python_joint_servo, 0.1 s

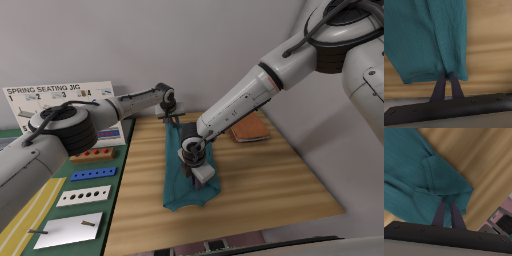R joints 114 4 -135 110 -69 46 145, 335 -50 778, -9 -5 -100, -86 -51 10, 17. L joints 83 -1 -101 40 86 -61 45, 667 18 783, 29 -9 -95, -1 99 -10, 16. Torso joints 314. Base. Head -7 46. Camera 150 -10 1284, 69 -8 -72, -12 -99 0
right.servo_j([1.986, 0.063, -2.357, 1.919, -1.209, 0.805, 2.531])
right.gripper.move(0.017)
left.servo_j([1.442, -0.012, -1.768, 0.690, 1.506, -1.064, 0.778])
left.gripper.move(0.016)
torso.move(0.314)
base.move(0.000, 0.000, 0.000)
head.move(-0.121, 0.800)

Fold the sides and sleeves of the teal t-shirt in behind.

right.servo_j([1.995, 0.068, -2.371, 1.953, -1.229, 0.784, 2.555])
right.gripper.move(0.014)
left.servo_j([1.462, -0.016, -1.750, 0.693, 1.517, -1.092, 0.777])
left.gripper.move(0.022)
